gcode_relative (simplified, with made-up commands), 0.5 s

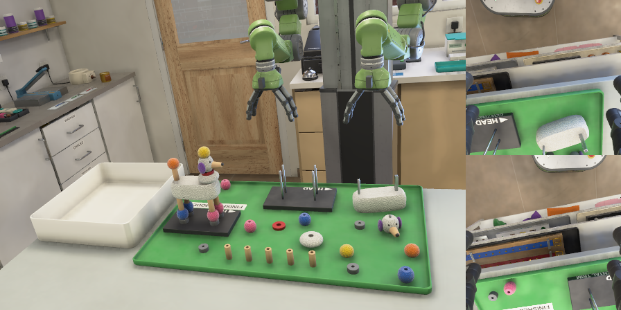R 341 -161 183, 0 0 -100, 0 100 0, 126, tips 18 -74 147, 18 74 147, -18 74 147, -18 -74 147. L 341 159 183, 0 0 -100, 0 100 0, 126, tips 18 74 147, 18 -74 147, -18 -74 147, -18 74 147. Base. Camera 1561 430 647, -78 -49 -40, -47 87 -15

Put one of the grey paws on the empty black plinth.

T1 G91 G1 X1.2 Y-0.8 Z-0.5
T2 G91 G1 X1.2 Y-0.8 Z-0.2
M100 (base) 117.0 -67.3 7.2
